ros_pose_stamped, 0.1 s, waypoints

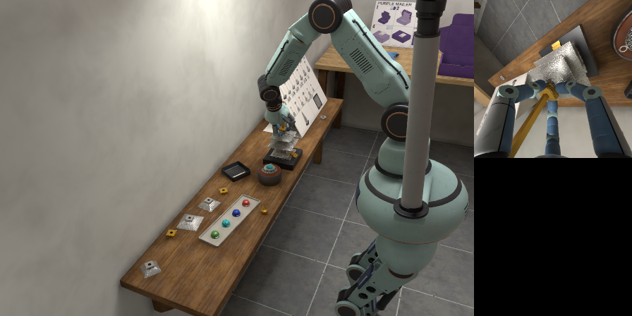R 441 -174 151, -4 -44 -90, 87 43 -25, 23, tips 0 -22 146, 12 7 143, -20 11 146. Base. Camera -73 1186 961, 40 -74 -54, -90 -44 -5
pose: {position: {x: 0.4409, y: -0.1742, z: 0.1507}, orientation: {x: 0.492, y: 0.840, z: -0.204, w: 0.098}}
gripper: {position: 0.0232}
thumb: {thumb_x: 0.0000, thumb_y: -0.0215, thumb_z: 0.1463}
index: {index_x: 0.0123, index_y: 0.0068, index_z: 0.1432}
middle: {middle_x: -0.0205, middle_y: 0.0110, middle_z: 0.1464}
base: {forward: 0.0000, left: 0.0000, turn_left: 0.000}

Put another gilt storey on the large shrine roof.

pose: {position: {x: 0.4408, y: -0.1743, z: 0.1513}, orientation: {x: 0.492, y: 0.840, z: -0.204, w: 0.098}}
gripper: {position: 0.0307}
thumb: {thumb_x: 0.0000, thumb_y: -0.0264, thumb_z: 0.1462}
index: {index_x: 0.0164, index_y: 0.0093, index_z: 0.1432}
middle: {middle_x: -0.0245, middle_y: 0.0128, middle_z: 0.1465}
base: {forward: -0.0004, left: -0.0005, turn_left: 0.000}
